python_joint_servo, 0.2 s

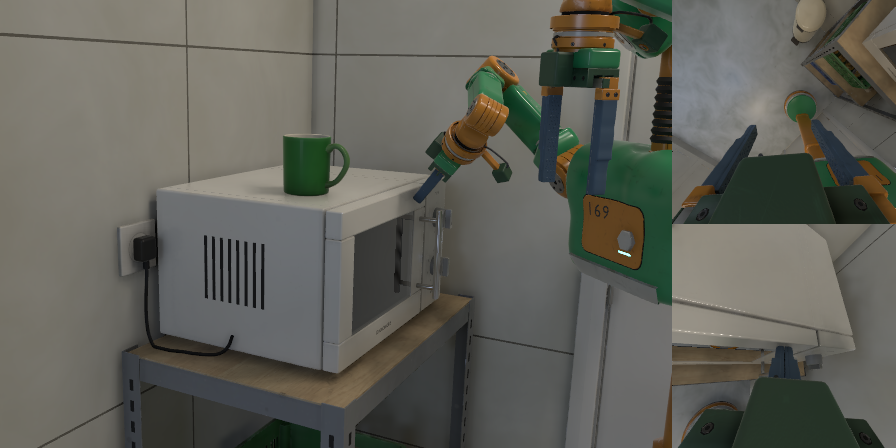R joints 154 44 -133 132 -79 112 -74, 287 -319 206, 12 -74 -67, -72 -53 45, 0. L joints 158 21 -137 62 147 -111 25, 335 184 310, 0 0 -100, 0 -100 0, 80. Torso joints 932. Camera 824 872 419, -30 -93 -20, -95 30 2
right.servo_j([2.683, 0.772, -2.315, 2.296, -1.386, 1.955, -1.284])
right.gripper.move(0.000)
left.servo_j([2.750, 0.367, -2.397, 1.081, 2.573, -1.937, 0.429])
left.gripper.move(0.080)
torso.move(0.932)

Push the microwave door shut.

right.servo_j([2.683, 0.767, -2.312, 2.297, -1.383, 1.956, -1.280])
right.gripper.move(0.005)
left.servo_j([2.747, 0.367, -2.398, 1.077, 2.571, -1.938, 0.426])
